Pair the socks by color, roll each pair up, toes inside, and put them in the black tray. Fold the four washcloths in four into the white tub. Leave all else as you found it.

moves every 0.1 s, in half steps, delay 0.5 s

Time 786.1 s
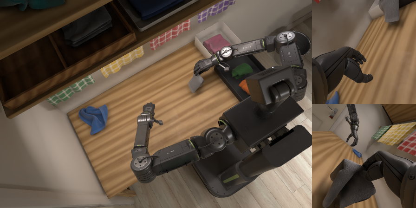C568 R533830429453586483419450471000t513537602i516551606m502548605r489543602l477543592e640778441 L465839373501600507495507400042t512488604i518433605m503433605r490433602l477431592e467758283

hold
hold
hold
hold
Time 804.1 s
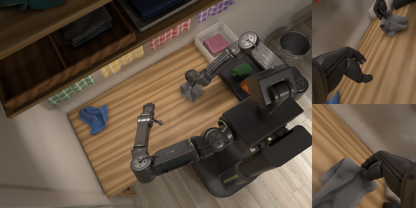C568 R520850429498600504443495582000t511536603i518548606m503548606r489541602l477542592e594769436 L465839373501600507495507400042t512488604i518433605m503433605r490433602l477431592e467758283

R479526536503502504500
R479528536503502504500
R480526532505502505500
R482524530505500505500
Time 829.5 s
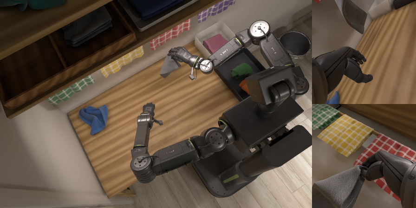C568 R495784433430558541450418529000t513540601i518552607m503550606r489542603l477543592e602755441 L465839373501600507495507400042t512488604i518433605m503433605r490433602l477431592e467758283

hold
hold
hold
hold
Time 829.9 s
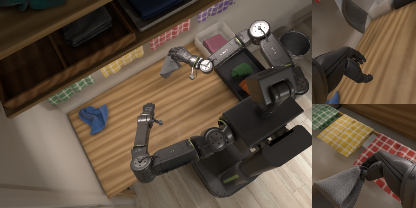C568 R495784433430558541450418529000t513540601i518552607m503550606r489542603l477543592e602755441 L465839373501600507495507400042t512488604i518433605m503433605r490433602l477431592e467758283

hold
hold
hold
R502500500
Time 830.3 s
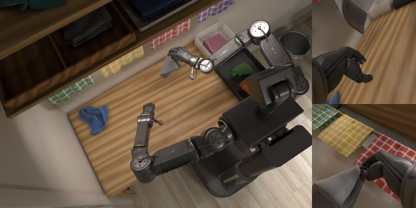C568 R495784433430558541450418529000t513540601i518552607m503550606r489542603l477543592e602755441 L465839373501600507495507400042t512488604i518433605m503433605r490433602l477431592e467758283

R490502513498502498500
R477508525495504493500
R465516538492506487500e469490488
R460522543488506482500
R467526536488508480500
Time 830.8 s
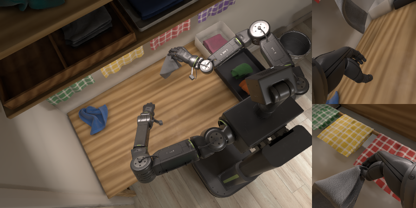C568 R495784433430558541450418529000t513540601i518552607m503550606r489542603l477543592e602755441 L465839373501600507495507400042t512488604i518433605m503433605r490433602l477431592e467758283

R481530526486508480500
R499536510486510480500
R512542498486510482500
R528546485486510482500e494498497
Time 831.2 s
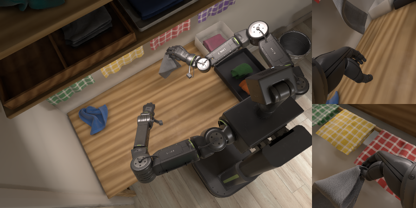C568 R491786437433561541448421532000t513540601i518552607m503550606r489542603l477543592e600755440 L465839373501600507495507400042t512488604i518433605m503433605r490433602l477431592e467758283

R537550478486510482500
R543550477486508482500
R543550477486506482500
R543548477488506484500
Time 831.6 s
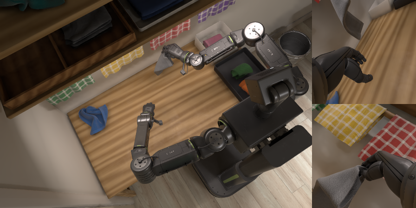C568 R486792442443572539440431541000t513539601i518552607m503550606r489542603l477543592e595754437 L465839373501600507495507400042t512488604i518433605m503433605r490433602l477431592e468759283

R541546477490504487500e506510503
R541544477491504489500e507510505
R543544477489504489500e506508503
R543542477489504489500
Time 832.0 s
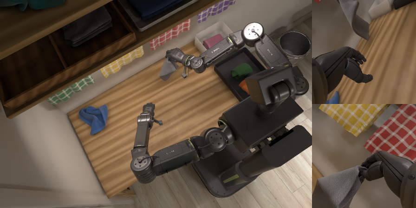C568 R492801439453581536436441549000t512539601i518552607m503550606r489542603l477543592e595754437 L465839373501600507495507400042t512488604i518433605m503433605r490433602l477431592e467759283

R545542477489504489500
R545544477489504489500
R545542477491504489500
R543542475491504489500
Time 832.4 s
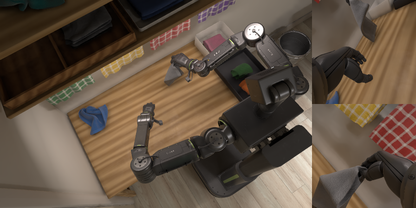C568 R499810435461587532433450555000t512539602i518552607m503550606r489542603l477543592e597756438 L465839373501600507495507400042t512488604i518433605m503433605r490433602l477431592e467758283

R543542477489504489500e510512503
R543542475489504489500
R545542477491504489500
R545544475493502491500
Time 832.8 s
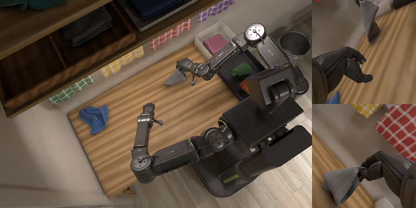C568 R507818431468591527431458559000t512539602i518552607m503550606r489542603l477543592e599758439 L465839373501600507495507400042t512488604i518433605m503433605r490433602l477431592e467758283

R543544477493502493500
R543544477495502493500e510522501
R543546477495502493500e510520501
R543544475495502493500
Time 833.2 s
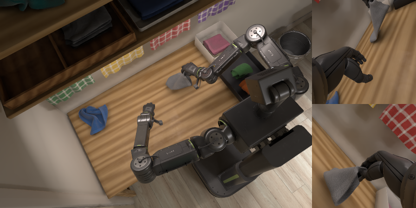C568 R513825428474594523430465562000t512539602i518552607m503550606r489542603l477543592e601761440 L465839373501600507495507400042t512488604i518433605m503433605r490433602l477431592e467758283

R543544477493502493500
R545544477493502493500
R545544477493502493500
R547542476495502495500e512526498
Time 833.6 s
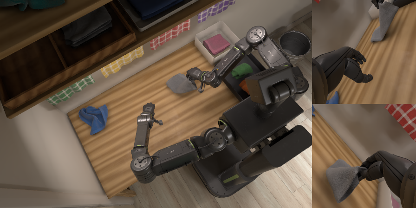C568 R522834423480596519429472565000t512539602i518551607m503550606r489542603l477543592e603765440 L465839373501600507495507400042t512488604i518433605m503433605r490433602l477431592e467759283

R546542473495502495500e510524497
R546540473497502496500
R547538476497502496500
R550538474
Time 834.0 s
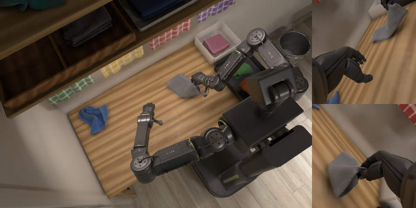C568 R529842419484597516429477567000t512538602i518551607m503550606r489542603l477543592e605770440 L465839373501600507495507400042t512488604i518433605m503433605r490433602l477431592e467758283

R550538472
R550536472
R550534472
R548532474e531538492
